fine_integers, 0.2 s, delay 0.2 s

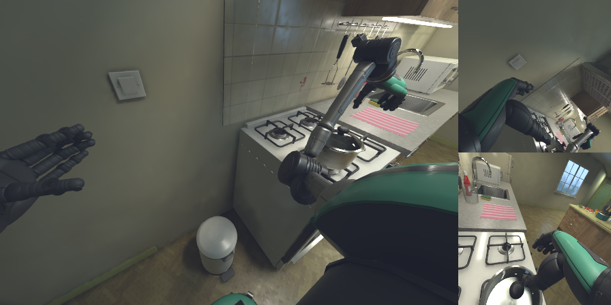R 286 -721 288, 20 -35 -91, -54 -82 19, 63, tips 15 8 124, 21 85 126, 4 86 125, -12 86 122, -28 88 109. L 369 50 320, -3 -99 11, -99 2 -11, 96, tips 15 12 123, 21 -106 124, 4 -106 125, -13 -107 122, -28 -104 102. Camera 105 -46 476, 64 -42 -64, -52 -85 4
28602,-72145,28761,27168,-7594,4274,6251,1525,817,12416,2084,8529,12563,410,8607,12513,-1240,8604,12194,-2782,8801,10934,36877,5048,31982,10541,-12120,13236,9600,1503,1195,12310,2111,-10563,12425,396,-10616,12531,-1256,-10692,12153,-2815,-10436,10223

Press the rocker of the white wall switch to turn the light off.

28165,-72702,29929,27141,-7586,4299,6203,1552,761,12408,2108,8525,12490,410,8520,12512,-1236,8624,12195,-2774,8797,10935,36891,5064,31974,10543,-12120,13234,9600,1501,1195,12310,2112,-10563,12425,395,-10616,12531,-1257,-10692,12153,-2815,-10436,10223
